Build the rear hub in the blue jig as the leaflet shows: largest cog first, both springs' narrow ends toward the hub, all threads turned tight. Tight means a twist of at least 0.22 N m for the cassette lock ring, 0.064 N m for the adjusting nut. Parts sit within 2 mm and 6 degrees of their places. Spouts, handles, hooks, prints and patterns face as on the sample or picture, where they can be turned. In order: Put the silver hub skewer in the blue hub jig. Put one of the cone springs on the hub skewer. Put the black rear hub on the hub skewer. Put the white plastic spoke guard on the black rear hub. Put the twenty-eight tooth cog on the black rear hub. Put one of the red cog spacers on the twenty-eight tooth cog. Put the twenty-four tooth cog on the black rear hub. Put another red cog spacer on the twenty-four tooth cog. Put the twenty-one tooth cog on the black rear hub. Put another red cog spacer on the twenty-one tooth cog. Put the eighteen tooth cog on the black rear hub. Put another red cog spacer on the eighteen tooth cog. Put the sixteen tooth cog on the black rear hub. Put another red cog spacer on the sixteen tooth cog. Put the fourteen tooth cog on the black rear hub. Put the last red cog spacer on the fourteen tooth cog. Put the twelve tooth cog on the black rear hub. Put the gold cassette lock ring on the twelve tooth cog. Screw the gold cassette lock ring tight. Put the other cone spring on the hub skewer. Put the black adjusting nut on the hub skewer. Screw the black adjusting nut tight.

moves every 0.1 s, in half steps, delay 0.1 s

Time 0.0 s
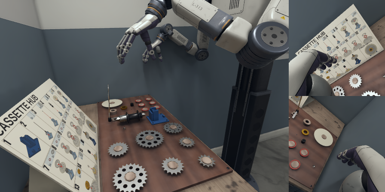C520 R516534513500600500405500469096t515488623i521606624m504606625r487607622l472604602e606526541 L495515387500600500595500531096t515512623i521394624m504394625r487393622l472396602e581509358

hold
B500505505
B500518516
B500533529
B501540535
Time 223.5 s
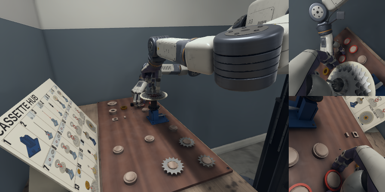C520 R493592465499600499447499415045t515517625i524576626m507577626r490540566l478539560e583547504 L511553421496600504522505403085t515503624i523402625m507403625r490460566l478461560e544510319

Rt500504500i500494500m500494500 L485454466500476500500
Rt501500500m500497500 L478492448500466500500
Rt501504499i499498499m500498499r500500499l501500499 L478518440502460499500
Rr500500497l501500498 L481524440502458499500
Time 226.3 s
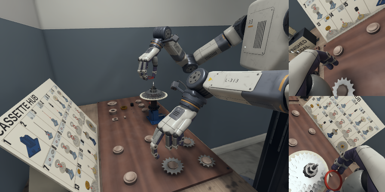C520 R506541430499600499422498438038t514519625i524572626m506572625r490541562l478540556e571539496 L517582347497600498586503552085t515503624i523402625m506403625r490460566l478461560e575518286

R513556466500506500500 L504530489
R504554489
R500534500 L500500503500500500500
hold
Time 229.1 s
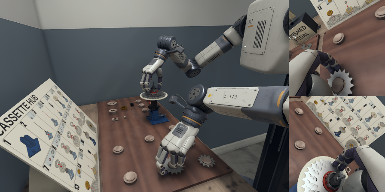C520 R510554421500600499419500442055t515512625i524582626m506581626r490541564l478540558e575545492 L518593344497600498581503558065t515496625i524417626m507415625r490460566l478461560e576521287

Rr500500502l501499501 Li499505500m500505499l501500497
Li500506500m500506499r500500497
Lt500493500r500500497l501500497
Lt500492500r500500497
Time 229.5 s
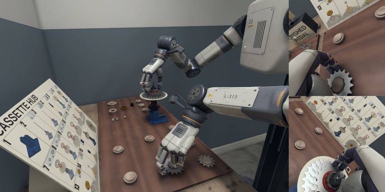C520 R510554421500600499419500442054t515512625i524582626m506581626r490541566l479539559e575545492 L518593344497600498581503558062t515494625i524418626m506416625r490460562l479461556e576521287

R501490502 Lr500500497l500500498
R501474502 Lr500499497l500500498
R499454506500502500500
R499438514500506500500 Lr500499498l500499498
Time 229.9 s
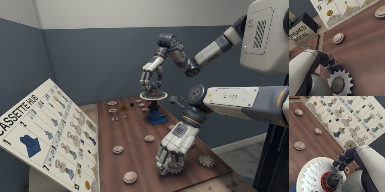C520 R510551421500600499419500442054t515512625i524582626m506581626r490541566l479539559e574545492 L518593344497600498581503558062t515494625i524418626m506416625r490460559l479461553e576521287

R497454534500516500500
R496498555500528500500
R493536573502538499500 Lt499492500r500499499l500499499
R493548579501540502500
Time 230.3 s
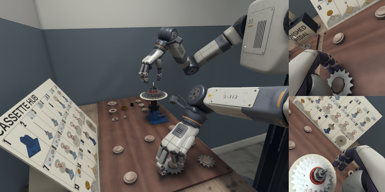C520 R509546429500600499411500454054t515512625i524582626m506581626r490541566l479539559e573542494 L518593344497600498581503558062t515494625i524418626m506416625r490459557l479460552e576521287

R493550579501540502500
R494550578501540502500 Lm501505499r499499499l500499499
R496550576500540500500
R494550578500540500500
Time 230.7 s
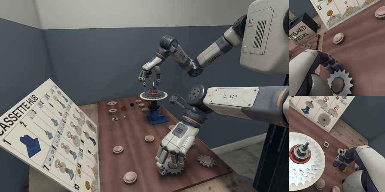C520 R508556445500600499402499480054t515512625i524582626m506581626r490541566l479539559e582547501 L518593344497600498581503558062t515494625i524418626m506416625r490458556l478459551e576521287

R494550578500540500500
R493550579503540500500
R494550578503540500500
R494548578501540502500 Lt501492500i499505499r500499500
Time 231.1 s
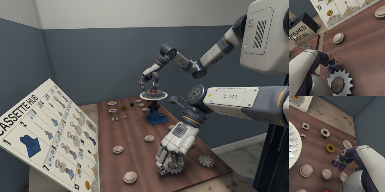C520 R506566461500600500400500508054t515512625i524582626m506581626r490541566l479539559e590551506 L518593344497600498581503558062t514494625i524418626m507416625r490458556l478458551e576521287

R494548578500540500500
R494550578500538500500
R494550578501538502500
R495552575501538502500
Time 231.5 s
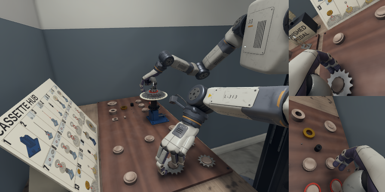C520 R505576476499600500406499535054t515512625i524582626m506581626r490541566l479539559e596554508 L518593344497600498581503558062t515494625i524418625m507416625r490457556l478458551e576521287

R496552561501532502500
R498550538500520500500
R500540518500510500500
hold
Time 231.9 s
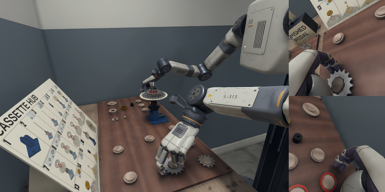C520 R505586487499600500415499552054t515512625i524582626m506581626r490541566l479539559e601556508 L518593344497600498581503558062t515494625i524418625m507416625r490457556l478458551e576521287

hold
R500498500
hold
R500502500
R500510500e500498503
R499518498e501500502 L502498499
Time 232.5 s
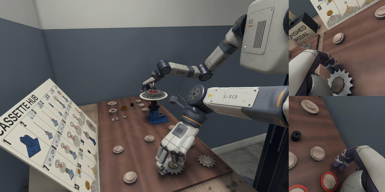C520 R505588488499600500415499553054t515512625i524582626m506581626r490541566l479539559e601557508 L518593344497600498581503558062t515494625i524418625m507416625r490457556l478458551e576521287

R500520500 L502490499
R500520500 L501478504
L498462520500508500500
R500504500 L495446538498518501500t501492500i499505500m499506500
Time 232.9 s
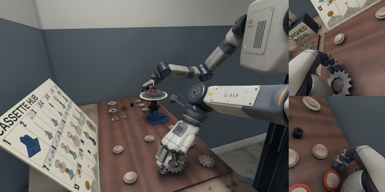C520 R504591487499600500415499553054t515512625i524582626m506581626r490541566l479539559e602557508 L519591344498600498581503558060t515493625i524419625m507417625r490457556l478458551e576521287

L492434556498528501500
L492428572497534500500
L492426577497538500500
L491428580500540500500e461482522
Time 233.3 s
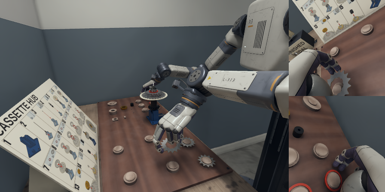C520 R505592487499600500415499553054t515512625i524582626m506581626r490541566l479539559e602557507 L518579354497600498590504544059t516493625i523420625m506417626r490457556l478458551e572519289

L490426579500540500500
L492428577498538501500
L491428580498538501500
L490430579498538501500
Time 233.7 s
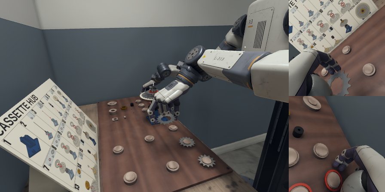C520 R505592487499600500415499553054t515512625i524582626m506581626r490541566l479539559e602557507 L516564370496600498598504517059t516493625i523420625m506418626r490457556l478458551e564516294

L490434581500540500500
L491438583500538500500e455476543
L491444583500538500500t499492500i500504500m501505499e456474547
L491450586498538501500e457478549
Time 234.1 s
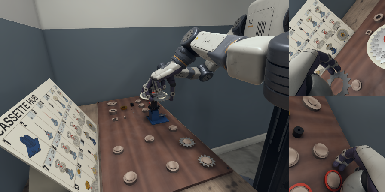C520 R504592487499600500415499553054t515512625i524582626m506581626r490541566l479539559e602557507 L514551386495600498599505490059t516493625i523420625m506418626r490457556l478458551e555512302

L489460587498538501500e460484555
L491468589498538501500e462486558
L489478593500538500500
L490490594498538501500
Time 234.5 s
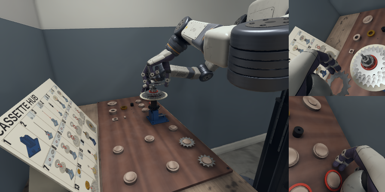C520 R505592487499600500415499553054t515512625i524582626m506581626r490541566l479539559e602557507 L512542404494600498593505464059t515492625i524420625m507417626r490457556l478458551e547508313

L493518582495532504500
L496544564492524506500
L497558537492514506500
L499550514494504505500
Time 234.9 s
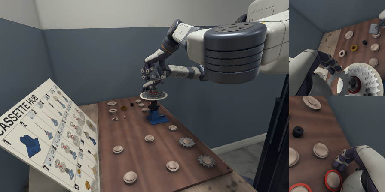C520 R505592488499600500415499553054t515512625i524582626m506581626r490541566l479539559e602557507 L511545420491600496583505444059t515492625i524420625m507417626r490457556l478458551e541510326

L501532502
hold
hold
hold
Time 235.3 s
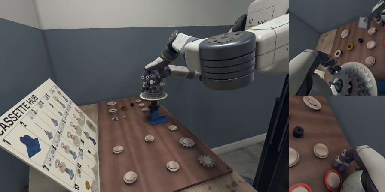C520 R504592487499600500415499553054t515512625i524582626m506581626r490541566l479539559e602557507 L510552422489599493582505442059t515492625i524420625m507417626r490457556l478458551e542513328

L499502498502500499500
L499502498503500497500
L497504500503498495500
L497502500503498495500
L498504501503498495500
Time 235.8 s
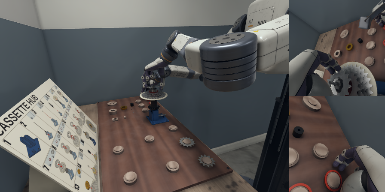C520 R504592487499600500415499553054t515512625i524582626m506581626r490541566l479539559e602557507 L510552422491599495582505443059t515492625i524420625m507417626r490457556l478458551e542513327

L498504501506498495500e501496494
L498502501506498495500e501498494
L497502500505500496500
L497504500503500495500
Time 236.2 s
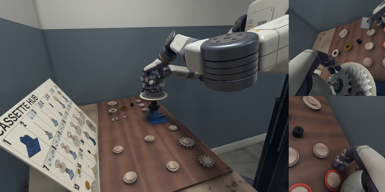C520 R505592487499600500415499553054t515512625i524582626m506581626r490541566l479539559e602557507 L510553422495600498583504444059t515492625i524420625m507417626r490457556l478458551e542513327

L497504500503498495500
L498502501503498495500
L500504500505498496500
L500506500
